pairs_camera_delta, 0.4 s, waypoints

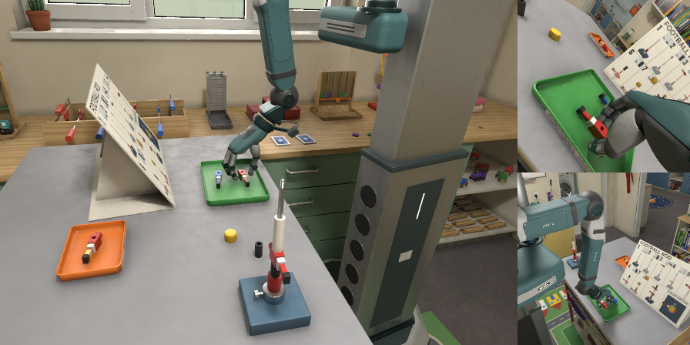R -45 0 973, -6 84 54, -92 16 -36, 33, tips 15 23 125, 24 71 126, 6 71 125. Base. Camera 1282, 4 -88 -47

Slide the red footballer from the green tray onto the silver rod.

position x=-1 y=+0 z=-1 rotation rx=-0.1 ry=-0.1 rz=+0.0 grip=-11 thumb thumb_x=+0 thumb_y=+6 thumb_z=+0 index index_x=+0 index_y=-5 index_z=+0 middle middle_x=+0 middle_y=-5 middle_z=+0 | base forward=+0 left=+0 turn_left=+0.0
